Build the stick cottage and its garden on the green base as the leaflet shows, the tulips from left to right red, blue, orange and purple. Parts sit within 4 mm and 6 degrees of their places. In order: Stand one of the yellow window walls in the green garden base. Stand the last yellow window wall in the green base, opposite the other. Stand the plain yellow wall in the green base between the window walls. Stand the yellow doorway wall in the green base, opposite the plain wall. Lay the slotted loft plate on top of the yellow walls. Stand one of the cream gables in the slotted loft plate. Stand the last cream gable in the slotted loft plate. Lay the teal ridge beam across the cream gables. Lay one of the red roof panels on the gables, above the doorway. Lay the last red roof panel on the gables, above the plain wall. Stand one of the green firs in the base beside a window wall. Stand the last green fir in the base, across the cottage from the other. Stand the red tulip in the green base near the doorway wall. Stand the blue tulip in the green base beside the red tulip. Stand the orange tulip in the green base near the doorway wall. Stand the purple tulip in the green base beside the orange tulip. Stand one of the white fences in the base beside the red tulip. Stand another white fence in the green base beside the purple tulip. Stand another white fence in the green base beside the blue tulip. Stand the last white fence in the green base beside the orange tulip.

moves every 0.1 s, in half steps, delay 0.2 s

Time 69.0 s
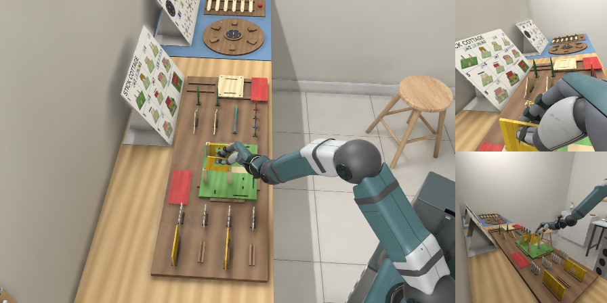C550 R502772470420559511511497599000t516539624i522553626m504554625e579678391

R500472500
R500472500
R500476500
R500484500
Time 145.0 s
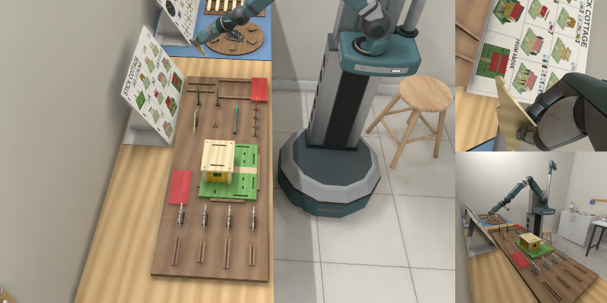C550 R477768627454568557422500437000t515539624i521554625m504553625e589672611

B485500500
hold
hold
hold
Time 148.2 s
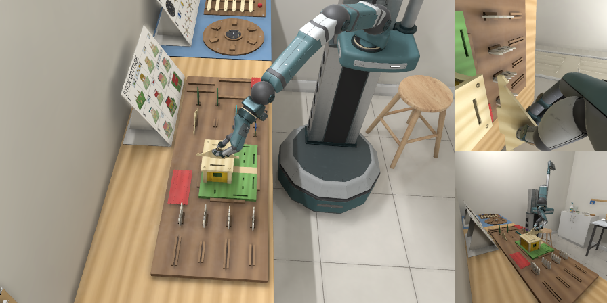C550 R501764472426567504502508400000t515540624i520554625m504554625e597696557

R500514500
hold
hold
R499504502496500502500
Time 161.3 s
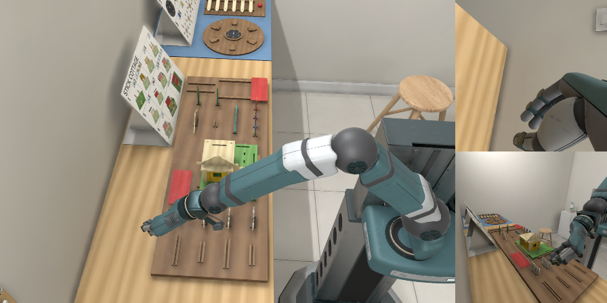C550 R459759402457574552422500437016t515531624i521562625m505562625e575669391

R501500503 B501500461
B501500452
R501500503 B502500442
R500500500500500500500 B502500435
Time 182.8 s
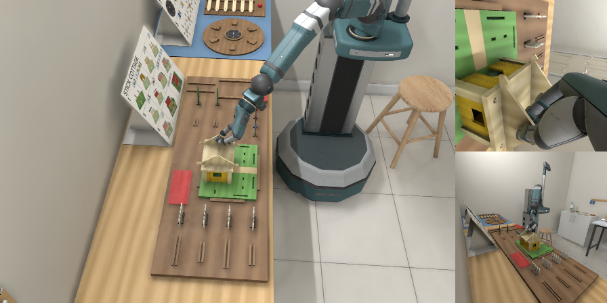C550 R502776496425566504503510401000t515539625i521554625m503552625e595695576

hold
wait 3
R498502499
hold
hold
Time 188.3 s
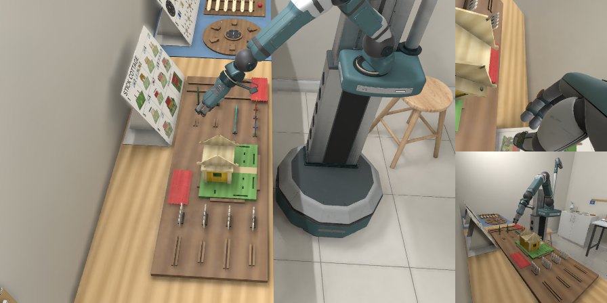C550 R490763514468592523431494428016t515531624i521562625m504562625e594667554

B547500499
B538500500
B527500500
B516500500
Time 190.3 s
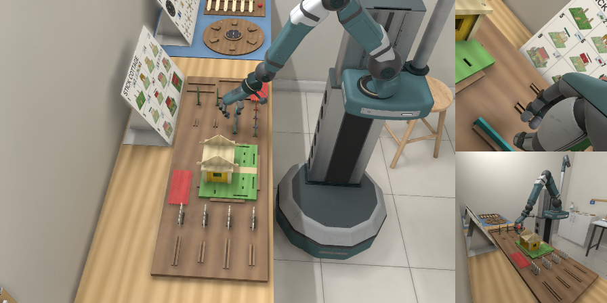C550 R515794545499600502400499502016t515531624i521562625m504562625e589666544

R500500507
hold
hold
hold
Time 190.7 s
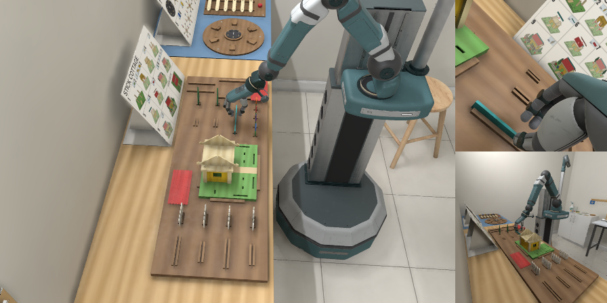C550 R517795548500600500400500506016t515531624i521562625m504562625e589666547

R500516500
R502530501
R500536500
R499532502
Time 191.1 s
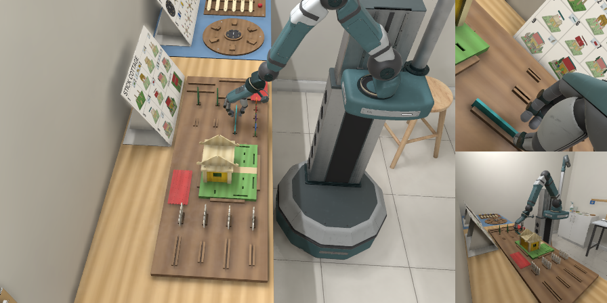C550 R517796548500600500400500506016t515531624i521562625m504562625e589666547

R500520500
hold
hold
hold
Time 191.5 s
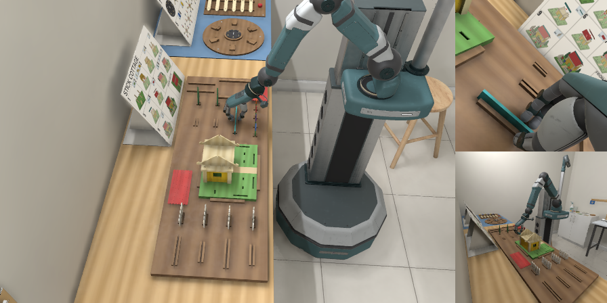C550 R517803548500600500400500506016t515531624i521562625m504562625e584670547

Rt500505500i500495500m500495500
hold
Rt500505500i500495500m500495500
Rt500505500i500495500m500499500
Rt500505500i500495500
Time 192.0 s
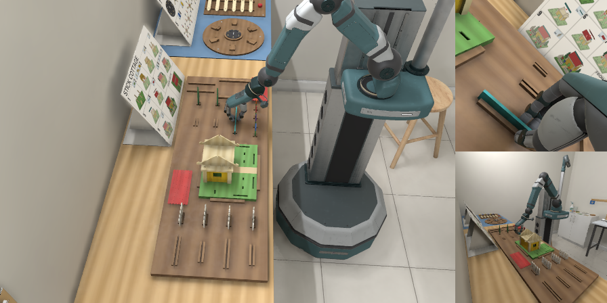C550 R517802548500600500400500506008t515535624i521558625m504559626e584670547

Rt500505500i500494500
Rt500502499i500498499m500498499
Rt501506497i499495497m500496498
Rt501510496i499492496m500496498
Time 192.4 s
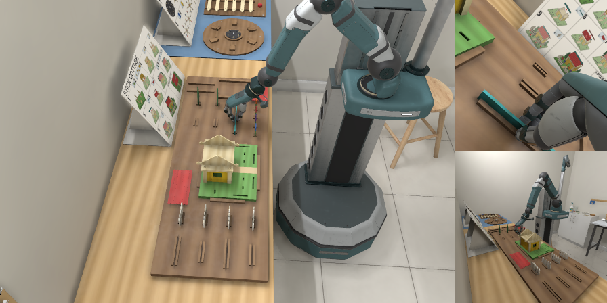C550 R517802548500600500400500506003t515539625i521555627m504559626e584670547

Rt501510496i499491496m500497499
R502492501i499490496
R502480501m500497499
R496458502501500503500
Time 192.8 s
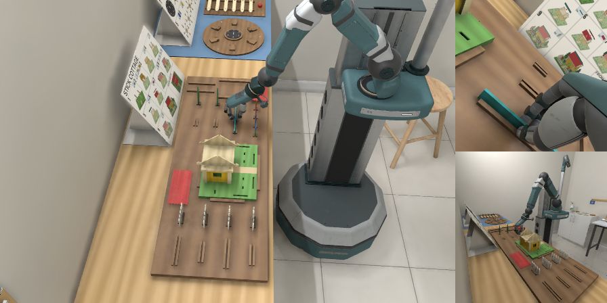C550 R517802548500600500400500506000t515541623i521555626m504556625e584670547

R487438501501500506500i500491497
R478422504500500507500
R472412505500500510500
R469408506500502510500
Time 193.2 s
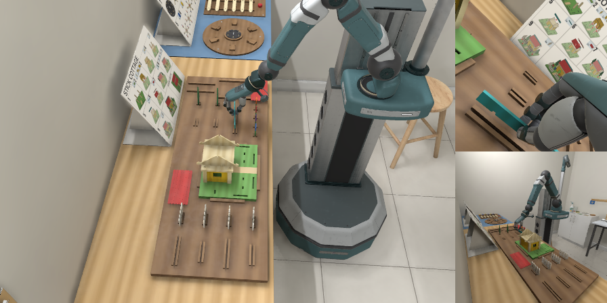C550 R516795548498600501400498506000t515540624i521554625m504556625e589666547

R469406506499502512500
R471406507501502513500
R471406507501500513500
R478428504502500508500
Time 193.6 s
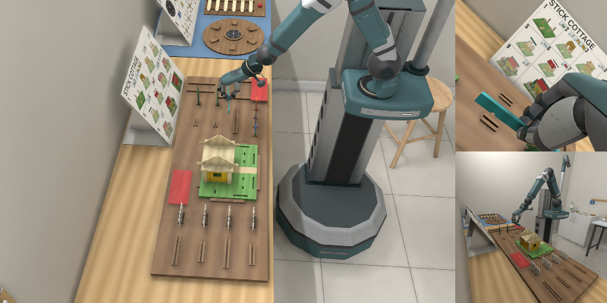C550 R510776550491600501401491507000t515540624i522553625m504556625e599658547

R487464501
hold
hold
hold
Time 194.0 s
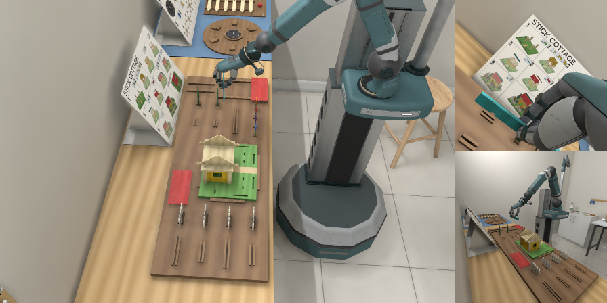C550 R505761551485599502401485507000t515540624i522553625m504556625e607654546

B503500500
B511500500
B522500500
B534500501
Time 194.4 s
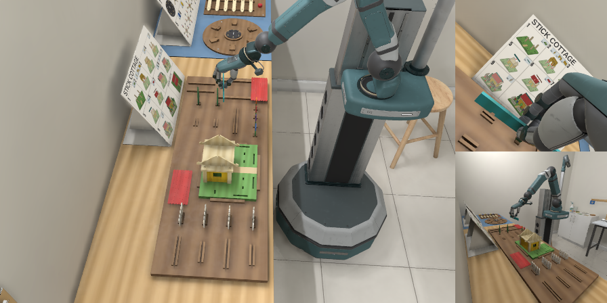C550 R505761550485599501401485507000t515540624i522553625m504556625e606654546

B544500502
B553500502
B561500502
B566500502
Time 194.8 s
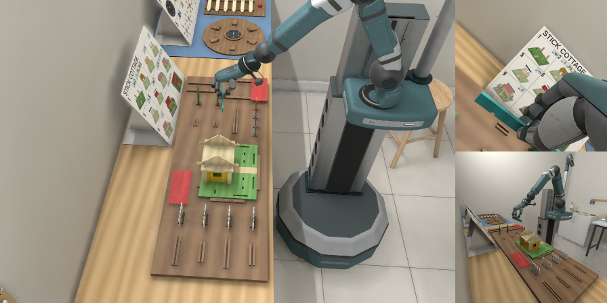C550 R504761537485599501401485507000t515540624i522553625m504556625e605654533

B568500503
B569500503
B567500503
B563500502
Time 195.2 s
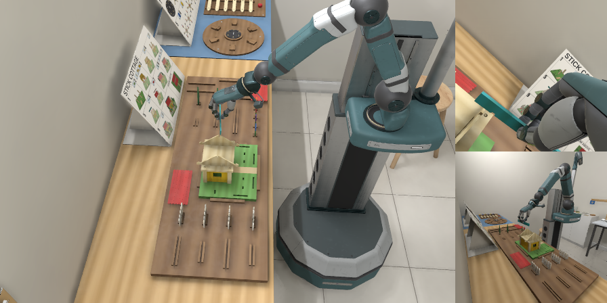C550 R502761506485599501401485506000t515540624i522553625m504556625e604654506

B557500502
B550500502
B540500502
B529500501
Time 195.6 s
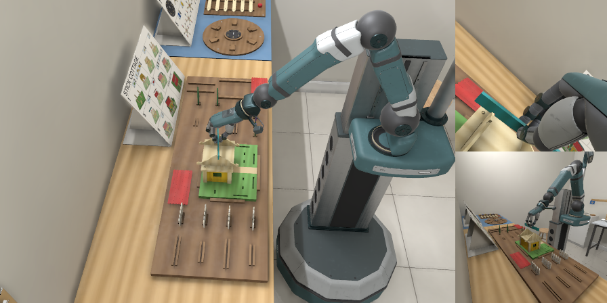C550 R501761483485599501401485506000t515540624i522553625m504556625e602654480

B517500500
hold
hold
Rt502509497m501496498
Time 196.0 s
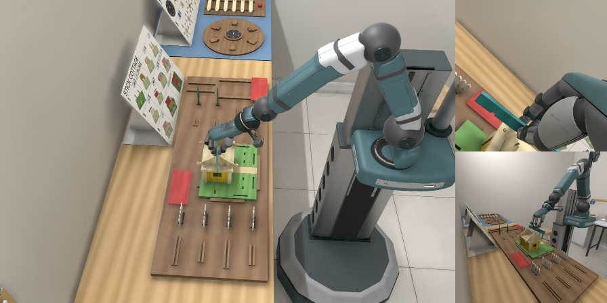C550 R500762469485599502401485506000t515540624i522553625m504556625e602654467

hold
hold
hold
hold
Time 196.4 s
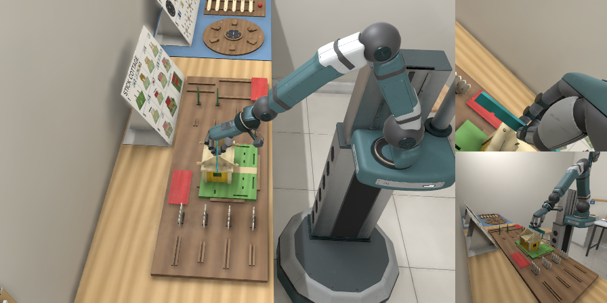C550 R500761469485599501401485506000t515540624i522553625m505555624e602654466

R500496517501504503500
R503486556502510511500
R506478587503516517500
R508480578504514515500
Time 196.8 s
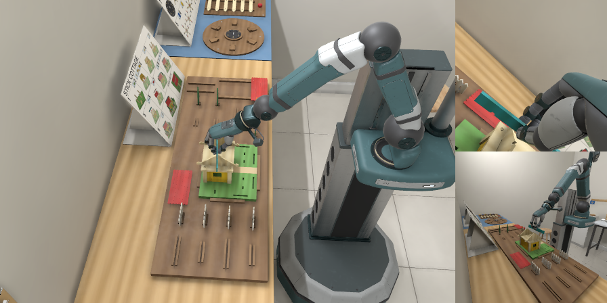C550 R500761471483599502402483507000t515540624i522553625m505555624e602654467

R505488542
hold
hold
hold
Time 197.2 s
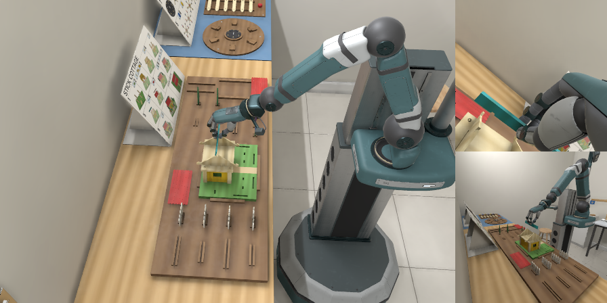C550 R501757484475597505404475514000t515540624i522553625m505555624e605653470

hold
R499524502
R500544500
R500538500
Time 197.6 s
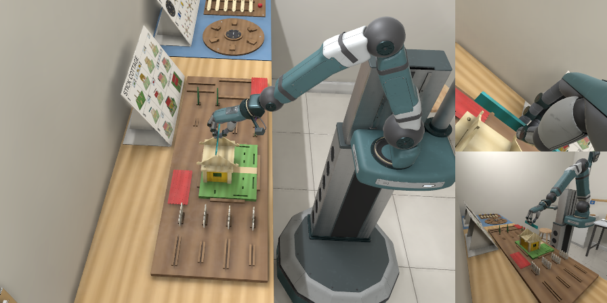C550 R501758484475597506404475514000t515540624i522553625m505555624e605653470

hold
hold
hold
R499506502
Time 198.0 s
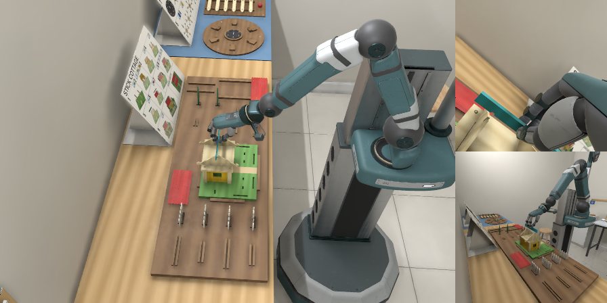C550 R501764484476597506404475514000t515540624i522553625m505555624e601655471

R499510502
R502512501
R502512501
R500508500
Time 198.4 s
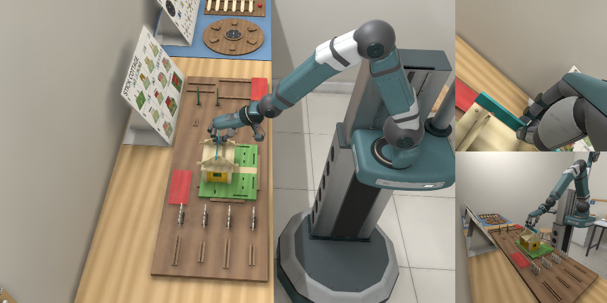C550 R501765484476597506404475514000t515540624i522553625m505555624e600655471

R500504500t503509497
hold
hold
R500502500
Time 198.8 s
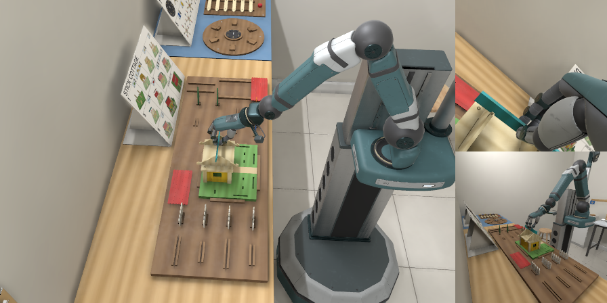C550 R501767484476597506404475514000t516540624i522553625m505555624e599656471

R498504499501500498500
R498506499
hold
R503502499500500500500
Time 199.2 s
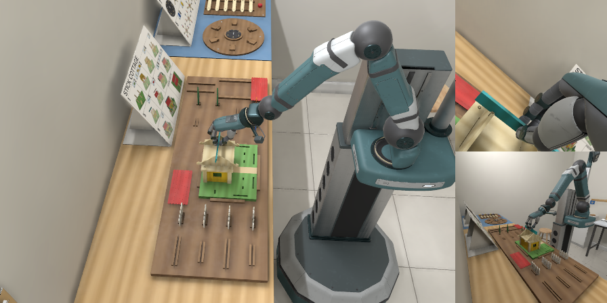C550 R501767484476597506404476514000t516540624i522553625m505555624e598656471

hold
R503502499499500497500
R502502501498500492500
R497504501498500484500
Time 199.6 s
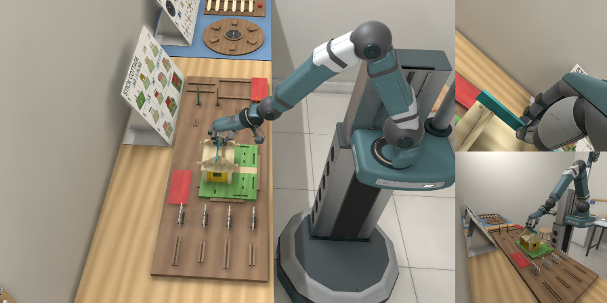C550 R502768484476597506404476514000t516540624i522553625m505555624e598656471

R494504501496500481500
R494502501498500484500
R497500501
hold
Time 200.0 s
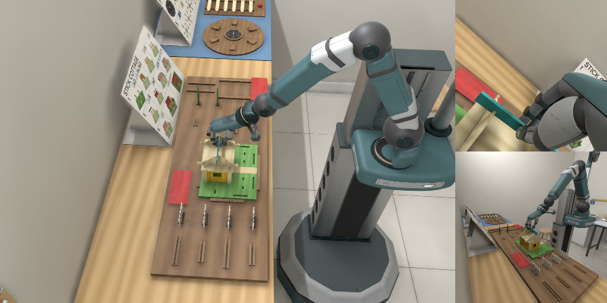C550 R501769484487599504402487514000t516540624i522553625m505555624e598657471

hold
R500502500499500497500
R499504502499500494500
R497506501500498493500
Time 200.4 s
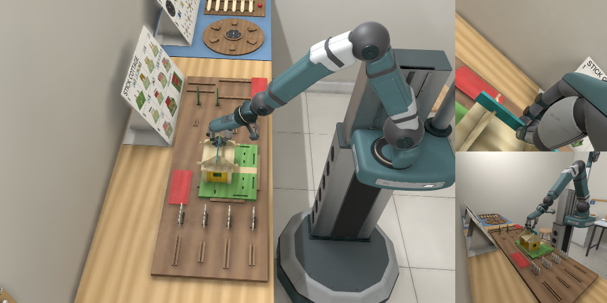C550 R501769484489599504402488514000t516539624i522553625m505555624e597657471

R497506501500498493500
hold
hold
Rt501507498i499494497m500498499
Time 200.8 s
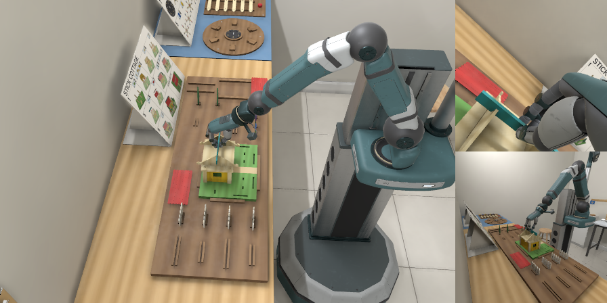C550 R501770484493600504401493513000t516540624i522553625m505555624e596658472

Rt500502499i500498499m500499499
Rt500499500i500501500m500501500
Rt500497500i500503500m500503500
Rt500495500i500505500m500505500
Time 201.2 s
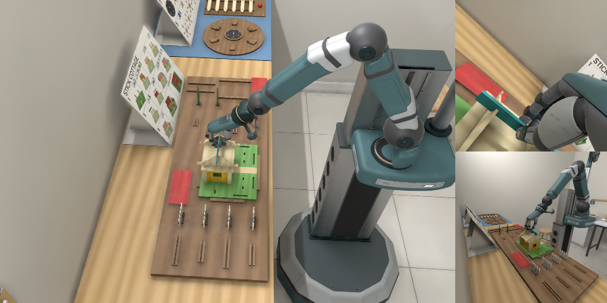C550 R501770484494600504401493513001t516539624i522554625m505555624e596658472

Rt500494500i500508500m500506501
Rm500504501
Ri499503500m499502501
R500496500
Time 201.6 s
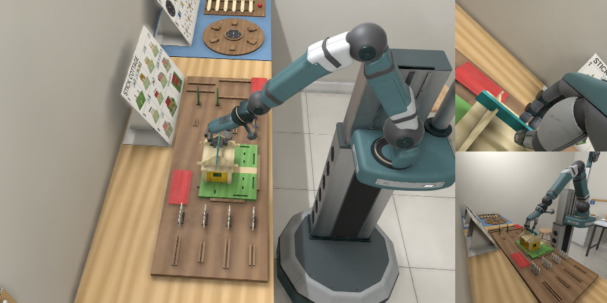C550 R501770484494600504401493513013t515533624i522561625m505561625e596658472

R500476500
R500458500
R500464500
hold
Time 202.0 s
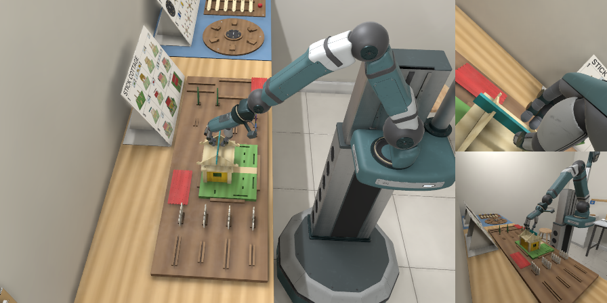C550 R501767484493600504401493513016t516532624i521562625m504562625e597657471

hold
hold
R482488488500496500500t500493500i500507500m500507500
R461478471500492500500t500481500i500519500m500516500
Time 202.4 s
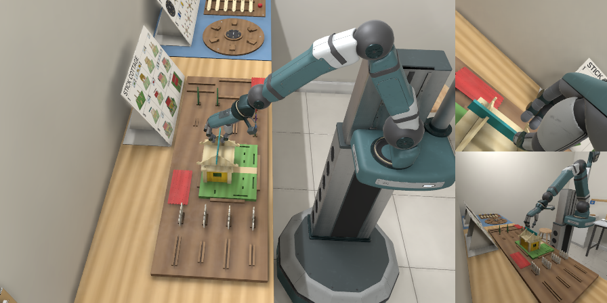C550 R501764484494600504401493513016t516532624i521562625m504562625e599656471

R443482459500490500500t500471500i500529500m500528500
R436494452500490500500i500522500m500523500
R433500450500490500500
R436500452500490500500
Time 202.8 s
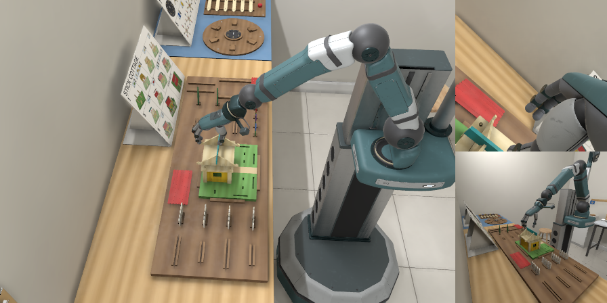C550 R492761478494600504401493508061t515509625i521586626m504584626e596657470

R461500469
R485500487
hold
R501500498
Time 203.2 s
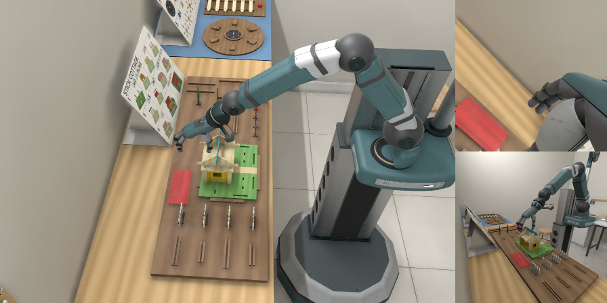C550 R482761471494600503400494503076t515501624i521592625m504592625e589662467

hold
hold
B504500500
B512500500
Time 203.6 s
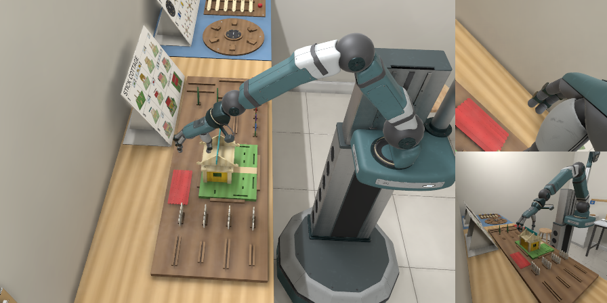C550 R482761471494600503400493503076t515501624i521592625m504592625e588662467

B518500500
B516500501
hold
hold
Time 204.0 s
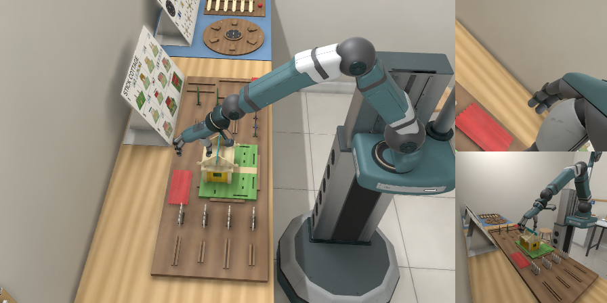C550 R482761467493600503400493503076t515501624i521592625m504592625e588662463

hold
hold
hold
hold
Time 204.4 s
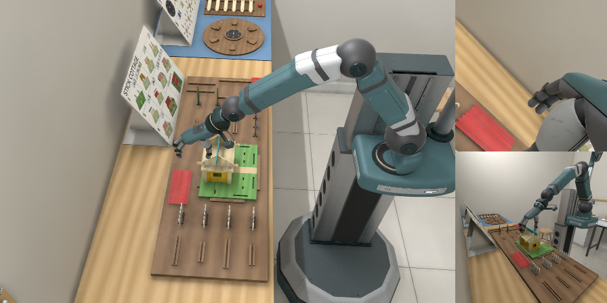C550 R482761465493600503400493502076t515501624i521592625m504592625e588662461

hold
hold
hold
R494508501
R483526500498500499500
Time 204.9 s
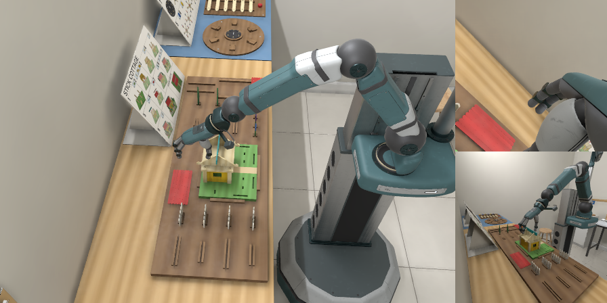C550 R482761464493600503400493502076t515501624i521592625m504592625e588662461

R467554502498502496500
R454580503498502496500
R451598505498504496500
R454606503497504498500
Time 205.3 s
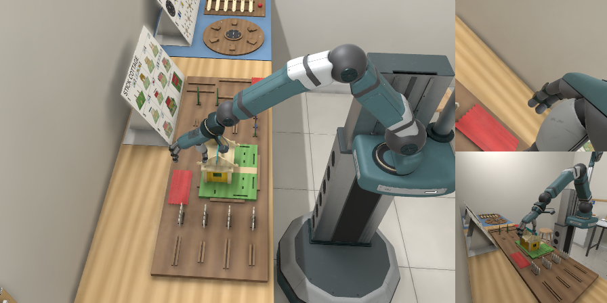C550 R477768465495600502400495503076t515501624i521592625m504592625e583666462

R462602503497504498500
R474584502
R484556502498502499500
R494526501
